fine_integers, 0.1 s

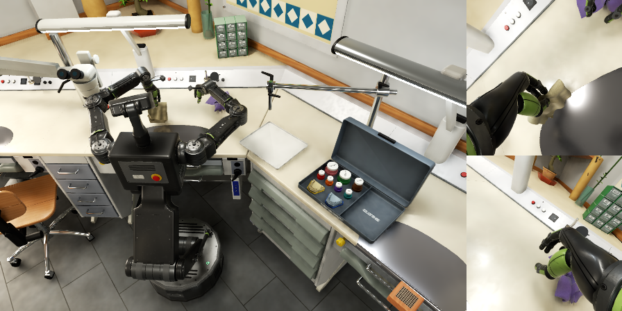R 650 -107 106, 11 30 -95, 92 33 21, 31, tips 15 24 124, 24 70 125, 6 70 126, -10 40 66, -21 39 59. L 535 119 144, -38 -1 -92, -92 -1 38, 0, tips 17 -46 122, 22 -60 125, 3 -53 123, -10 -43 56, -22 -42 51. Base. Camera -938 -536 1235, 69 10 -71, 8 -99 -6
64974,-10745,10599,-17136,-24899,-4782,3108,1529,2350,12440,2391,6963,12530,621,6954,12552,-997,4023,6620,-2120,3868,5921,53540,11882,14356,20131,-19941,-3905,0,1658,-4553,12150,2214,-5973,12527,276,-5314,12318,-1043,-4267,5550,-2216,-4157,5057,0,0,0

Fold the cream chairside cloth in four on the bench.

64971,-10746,10598,-17137,-24902,-4780,3066,1546,2344,12438,2389,6970,12528,616,6968,12549,-1000,4026,6638,-2091,3870,5921,53785,11859,14056,20094,-19900,-3965,0,1989,-7191,10662,2054,-4254,11838,475,-4180,11686,-1065,-4290,5533,-2177,-4155,5045,-18,1,0
